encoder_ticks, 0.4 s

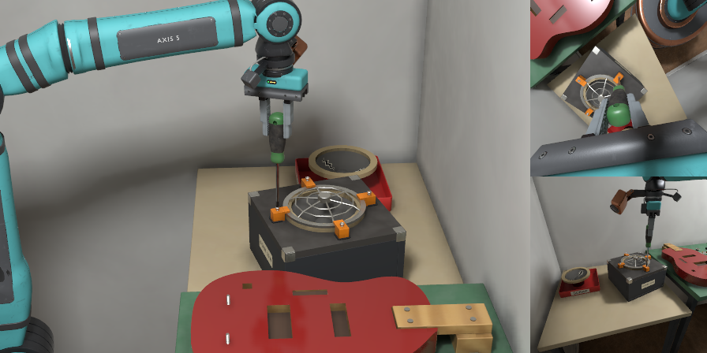R joints 25 -4 90 0 94 -59, 555 -233 1099, 1 -1 -100, -56 83 -1, 31. Base. Camera -357 -1456 1814, 52 72 -47, 81 -59 -2
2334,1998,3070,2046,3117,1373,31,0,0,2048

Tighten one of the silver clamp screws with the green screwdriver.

2335,1998,3075,2046,3117,2026,22,0,0,2048
